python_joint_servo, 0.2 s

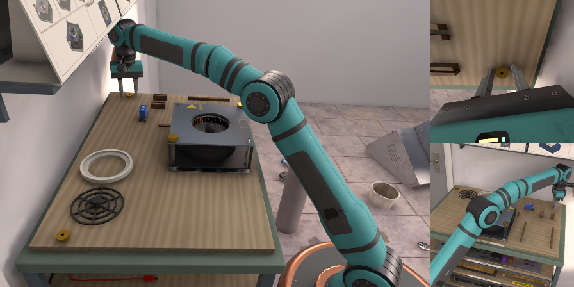R joints 29 39 49 0 91 39, 904 -469 30, 0 0 -100, 93 37 0, 39. Camera 528 585 560, 3 -83 -56, -99 -8 7
arm.servo_j([0.508, 0.687, 0.856, 0.002, 1.590, 0.687])
arm.gripper.move(0.039)

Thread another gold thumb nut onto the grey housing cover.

arm.servo_j([0.508, 0.687, 0.858, 0.002, 1.590, 0.687])
arm.gripper.move(0.019)
